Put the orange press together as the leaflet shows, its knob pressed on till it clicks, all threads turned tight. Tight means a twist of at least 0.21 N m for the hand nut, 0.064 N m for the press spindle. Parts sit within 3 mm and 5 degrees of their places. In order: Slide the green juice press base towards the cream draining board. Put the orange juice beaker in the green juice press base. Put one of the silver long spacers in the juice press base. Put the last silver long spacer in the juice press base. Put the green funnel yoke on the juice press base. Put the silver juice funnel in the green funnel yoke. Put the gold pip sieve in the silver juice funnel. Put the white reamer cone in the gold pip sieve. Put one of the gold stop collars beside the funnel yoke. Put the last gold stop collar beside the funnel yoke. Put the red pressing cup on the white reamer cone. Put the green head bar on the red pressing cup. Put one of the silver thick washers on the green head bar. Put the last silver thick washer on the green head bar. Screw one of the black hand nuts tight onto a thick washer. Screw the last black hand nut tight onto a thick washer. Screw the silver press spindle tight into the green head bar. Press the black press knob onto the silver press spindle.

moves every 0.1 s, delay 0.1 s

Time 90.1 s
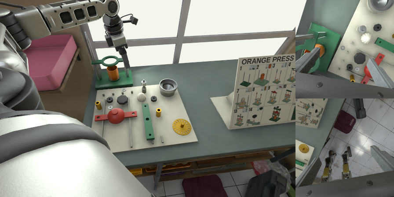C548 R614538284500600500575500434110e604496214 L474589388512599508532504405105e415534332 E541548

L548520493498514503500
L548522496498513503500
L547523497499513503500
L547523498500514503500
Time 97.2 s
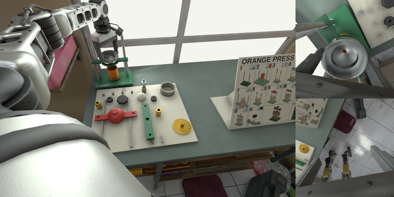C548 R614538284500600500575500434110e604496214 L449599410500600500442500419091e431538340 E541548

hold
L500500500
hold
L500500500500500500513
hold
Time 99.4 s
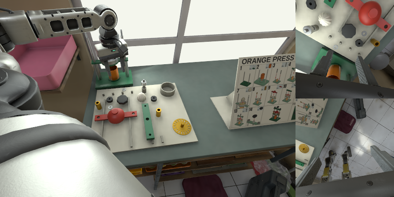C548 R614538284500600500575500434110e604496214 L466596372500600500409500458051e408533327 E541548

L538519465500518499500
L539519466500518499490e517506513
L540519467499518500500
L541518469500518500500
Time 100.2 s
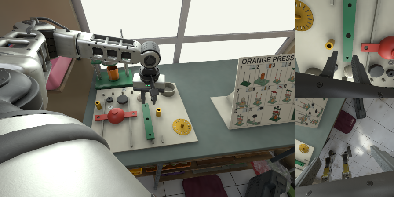C548 R614538284500600500575500434110e604496214 L501612343500600500401500511031e428543339 E541548

L547514478500517499500e547514509
L548513479500516499500e549512506
L547511483500515500500e548510503
L543509486500513500500
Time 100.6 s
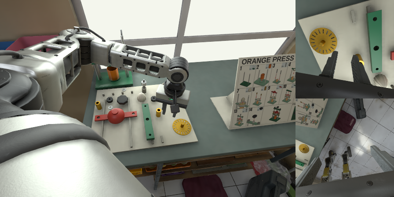C548 R614538284500600500575500434110e604496214 L522618334500600500406500535031e449549343 E541548

L533506490500510499500
L521504493500507499500
L510502497
hold
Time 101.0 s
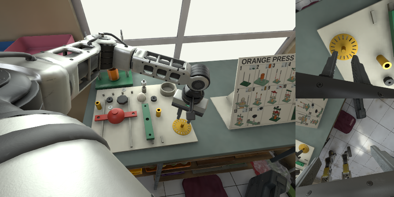C548 R614538284500600500575500434110e604496214 L534621330500600500412500548031e464553342 E541548

hold
L500500500
L500502500
L500509500
L500518500
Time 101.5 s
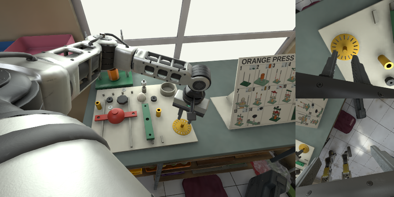C548 R614538284500600500575500434110e604496214 L535621330500600500412500547031e465553342 E541548

L500523500
L500522500
L500518501
L500513500
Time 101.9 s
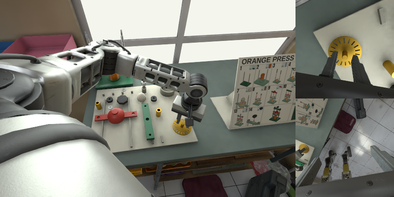C548 R614538284500600500575500434110e604496214 L535630330500600500412500547031e466557341 E541548

L500507500
L500502500
hold
L500500500500500500469
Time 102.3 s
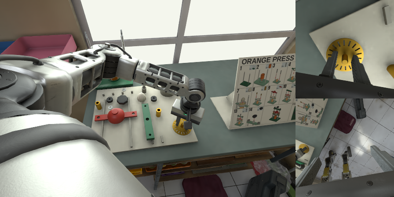C548 R614538284500600500575500434110e604496214 L535633330500600500412500548031e466559340 E541548

hold
hold
hold
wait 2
L499491501500501500500
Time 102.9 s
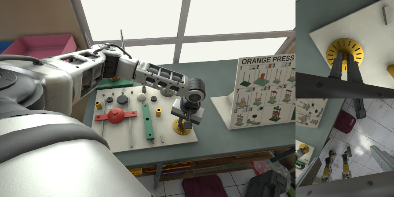C548 R614538284500600500575500434110e604496214 L535633330500600500412500548012e466559340 E541548

L496481503500502500500
L488474508500506500500e486484507
L478471514500511501500e477480508
L471468520500515500500e468477507
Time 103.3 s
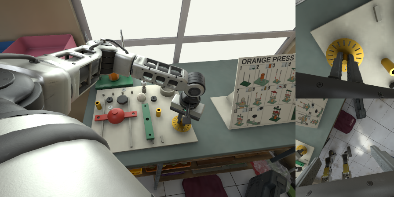C548 R614538284500600500575500434110e604496214 L532626331500600500414500551012e463555342 E541548

L467467523499517500500
L464470525499518501500
L462474527500518501500
L461477529500519500500
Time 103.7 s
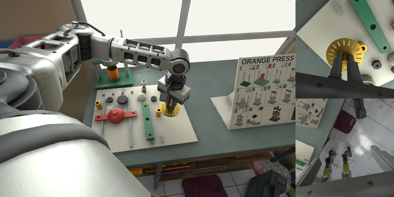C548 R614538284500600500575500434110e604496214 L518613341500600500430500571012e447546344 E541548

L460480530500519500500
L459482530500518500500
L459483531501518501500
L459484532501519501500
